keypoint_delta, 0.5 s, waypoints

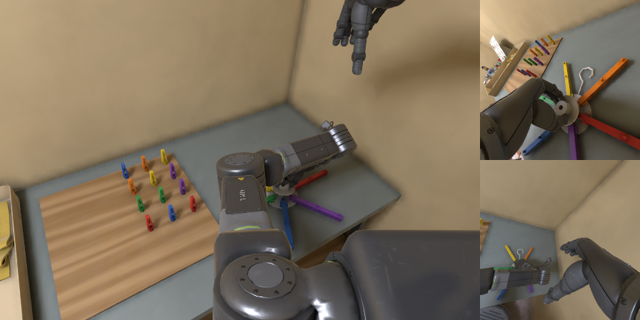R 206 236 537, 0 100 -1, -2 1 100, 96, tips 15 -12 123, 21 106 124, 4 106 125, -13 107 122, -28 104 102. L 160 681 615, -3 100 0, 99 3 -16, 25, tips 15 -27 124, 24 -67 125, 6 -68 125, -10 -42 56, -22 -42 51. Base. Camera 741, 3 69 72, 100 -4 0

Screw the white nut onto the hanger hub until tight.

R501500499498500502498499502 L499518501486501501514501497t501490498i499506499m500506498r500500500l501501501 B500500500
